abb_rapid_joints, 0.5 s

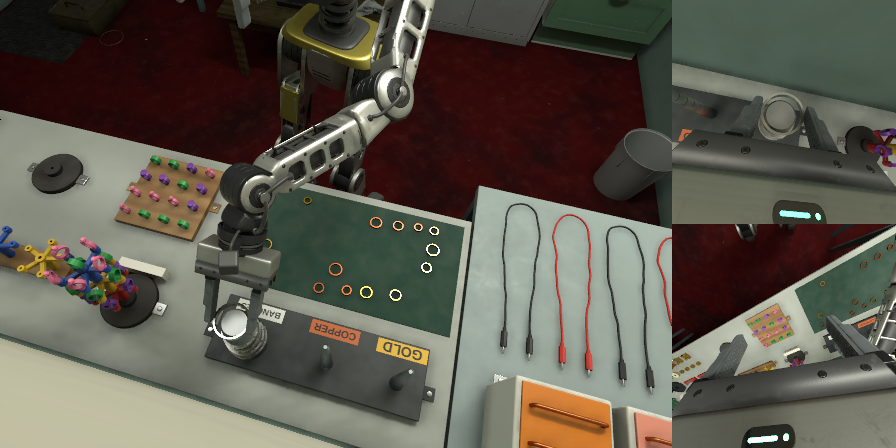R joints 128 4 -96 73 -53 98 -111, 402 35 401, 0 0 -100, 0 100 0, 110. L joints 67 18 -45 46 23 -61 -144, 742 270 162, 68 19 -71, 26 -97 0, 57. Torso joints 465. Base. Camera 799 484 759, -42 -24 -88, -51 86 1
T_ROB_R: MoveAbsJ [127.9,4.3,-96.4,73.0,-52.8,98.0,-110.8], vmax, fine, tool0;
T_ROB_R: g_MoveTo 110.0;
T_ROB_L: MoveAbsJ [67.4,17.6,-45.4,46.4,23.3,-61.1,-143.6], vmax, fine, tool0;
T_ROB_L: g_MoveTo 56.9;
Set_torso [465.1];
Set_base [0.0,0.0,0.0];

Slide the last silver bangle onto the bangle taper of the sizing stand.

T_ROB_L: MoveAbsJ [65.4,17.0,-46.0,44.2,22.3,-57.5,-142.8], vmax, fine, tool0;
T_ROB_L: g_MoveTo 46.8;
Set_base [0.1,0.0,0.0];
